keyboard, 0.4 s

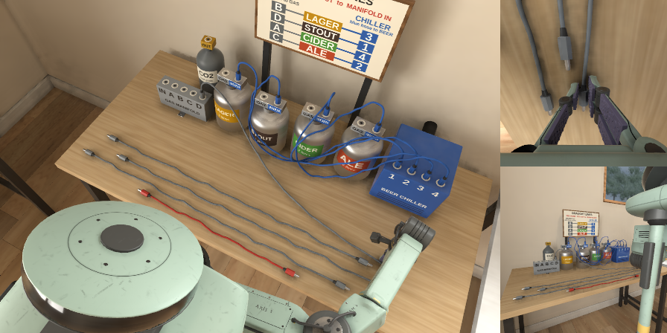R 423 1151 358, 1 100 0, 53 0 85, 15. Base. Camera 1950, 1 85 52, 100 -1 0

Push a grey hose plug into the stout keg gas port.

> a25 r56 w20 i14 q6 j13 x15
